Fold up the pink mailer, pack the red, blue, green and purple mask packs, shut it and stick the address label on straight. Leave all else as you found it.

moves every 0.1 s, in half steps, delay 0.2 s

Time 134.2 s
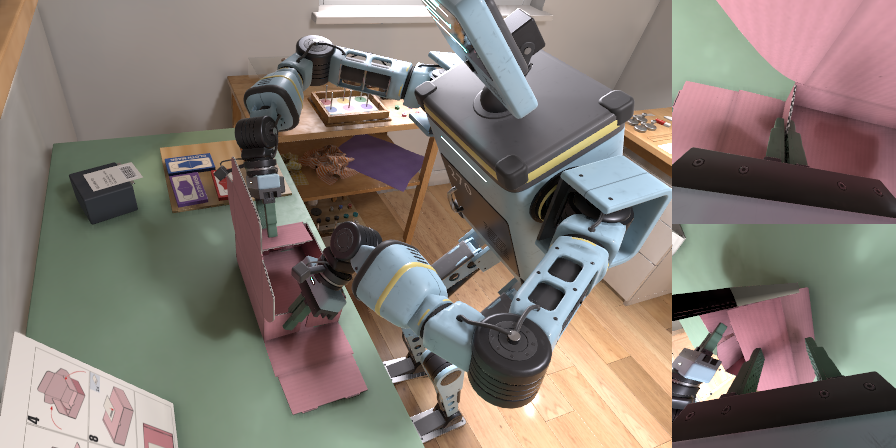C540 R482673437513587452464549579055e500610536 L496682385448582478462501592002e572629337

R491532509527508545500
R491532509518504539487
R490524513511502530500
R493516509504500523490
R492510513504500513487e503490492
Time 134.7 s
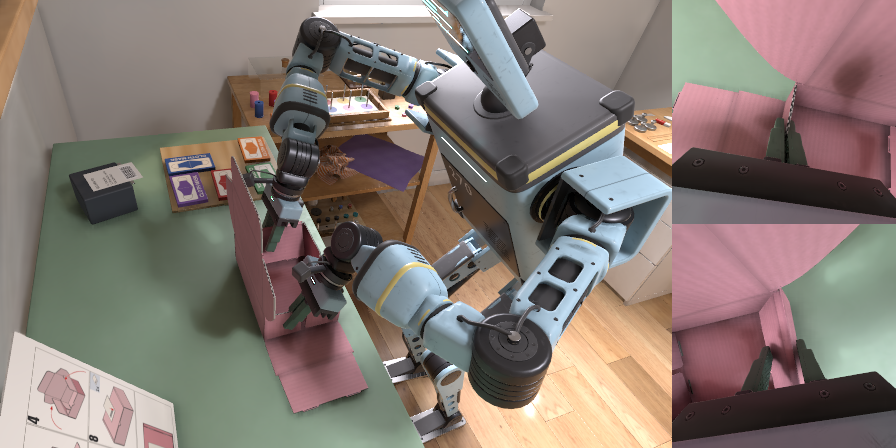C540 R481681439470593480460506591029e501597519 L496682386447582478462500593002e572629337

R494506515507500507490e503490496
R491504517510500504490
R492500515512500504490
R494500513
hold
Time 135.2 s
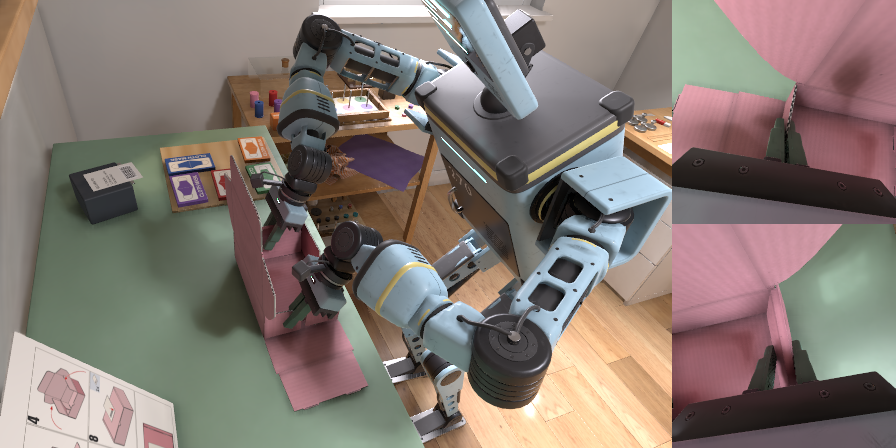C540 R480682440460590482459500591023e501595518 L496682387447582479464500593002e572629337

R496500510
R496494510
R496490510
R497492508508502503490
R499496506508500503490
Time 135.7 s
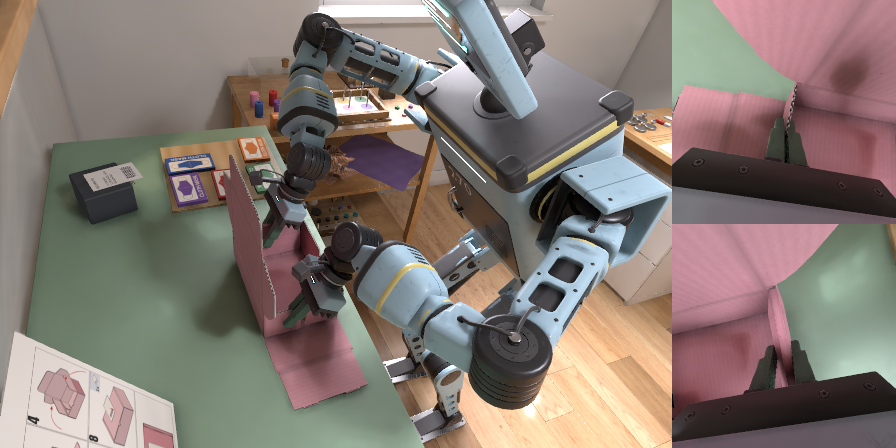C540 R479680441460590483459499591021e501594518 L496682387447582480464499593002e572629337

R499498506508500503491
R499500504506500503492
hold
hold
R498500502504500501496
